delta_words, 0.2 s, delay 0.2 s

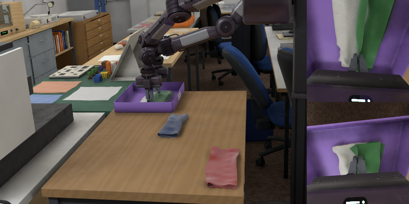R -19 592 2137, 0 100 0, 98 0 -21, 3. L -55 592 1964, -1 100 0, 98 1 -20, 4. Base. Camera 618, -2 29 96, 100 7 0

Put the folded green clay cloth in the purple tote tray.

R right 2 down 1 away 1 open 3 L down 1 open 2 B500500500
